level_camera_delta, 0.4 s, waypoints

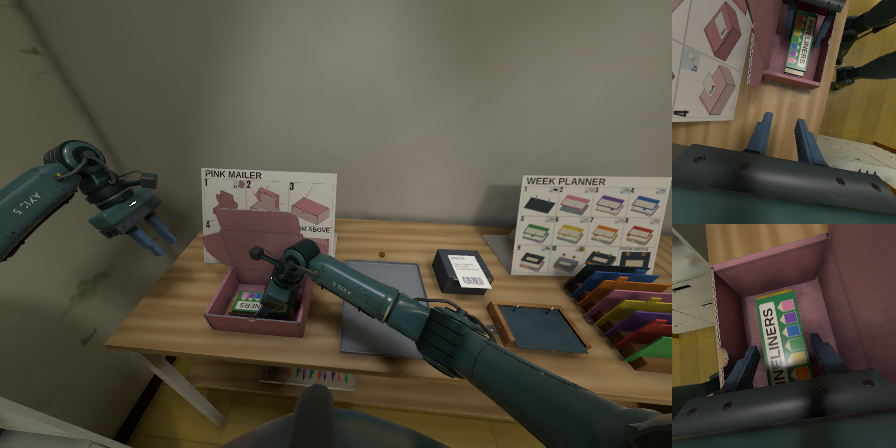R -184 528 357, -55 84 5, 9 0 100, 70. L -392 363 393, 35 94 -3, -9 0 -100, 32. Base. Head -4 38. Camera 571, 0 61 79, 100 0 0

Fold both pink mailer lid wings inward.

R500478500500500500500 L504499505 B500500500
